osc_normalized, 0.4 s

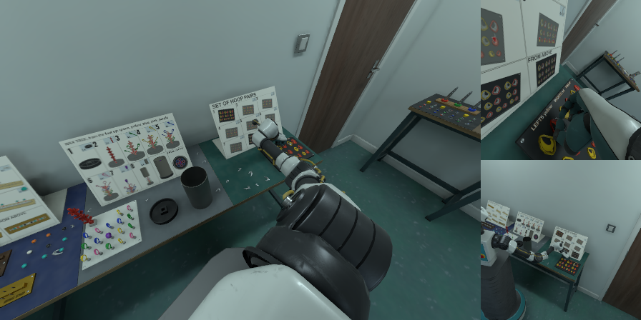R 354 -710 28, 0 0 -100, -11 -99 0, 0, tips 18 37 107, 19 54 108, 7 44 68, -10 42 60, -21 41 54. Base. Head -48 47. Camera 48 -66 664, 45 -51 -74, -75 -66 0

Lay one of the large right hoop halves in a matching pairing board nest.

[-0.018, 0.004, -0.079, 0.006, -0.002, 0.072, 1.00, 0.000, 0.000, 0.000, 0.000, 0.000, 0.000, 0.000, 0.000, 0.000, 0.000, 0.000, 0.000, 0.000, 0.000, 0.000, 0.000, 0.000, 0.000, 0.000, 0.000]
